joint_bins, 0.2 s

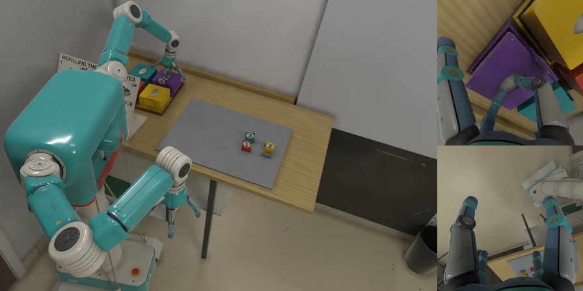R joints 89 69 -60 108 -72 103 143, 417 -259 1136, 0 0 -100, -15 99 0, 126, tips 0 -73 124, 73 0 123, 0 73 123, -72 0 123. L joints 44 118 -98 84 -56 53 -137, 145 748 911, -12 2 -99, -17 -99 0, 22, tips 0 18 123, 96 0 109, 0 -18 123, -95 0 110. Torso joints 468. Base. Camera 556 -852 2023, -4 71 -70, 98 15 9

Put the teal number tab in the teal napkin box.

128 128 128 127 128 128 128 254 128 128 128 128 128 128 128 128 128 128 128 128 132 141 133 133 137 133 128 45 128 128 128 128 128 128 128 128 128 128 128 128 128 128 128 128
